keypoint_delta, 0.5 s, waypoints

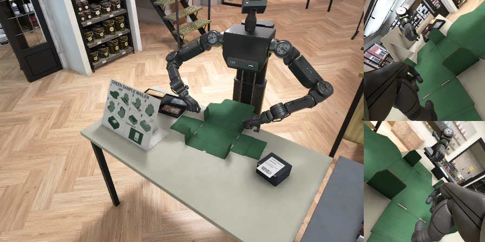R 29 938 1261, 7 98 -18, 76 -17 -62, 25, tips 14 13 90, 13 65 92, 5 37 62, -8 34 55, -18 33 50. L 329 936 1080, -20 98 -2, 91 17 -38, 25, tips 13 -13 91, 13 -65 92, 5 -36 62, -8 -34 55, -18 -33 50. Base. Camera 1023, -3 62 78, 100 5 0

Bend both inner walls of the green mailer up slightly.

R399554504496501502502499497t500500500i500500500m500500500r500500500l500500500 L552554414502500496494499500t500500500i500501500m500500500r500500500l500500500 B500500500
